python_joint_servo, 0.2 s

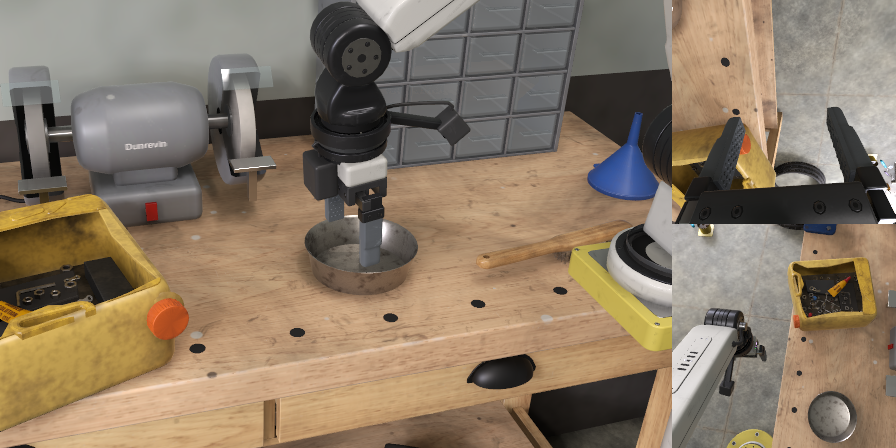R joints 4 9 117 -7 59 -6, 462 -42 1099, -9 -9 -99, -11 99 -8, 68. Camera 721 637 1511, -29 -82 -49, -95 31 4
arm.servo_j([0.065, 0.159, 2.051, -0.115, 1.024, -0.107])
arm.gripper.move(0.068)

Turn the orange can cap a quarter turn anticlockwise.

arm.servo_j([-0.019, 0.330, 1.925, -0.289, 1.130, -0.107])
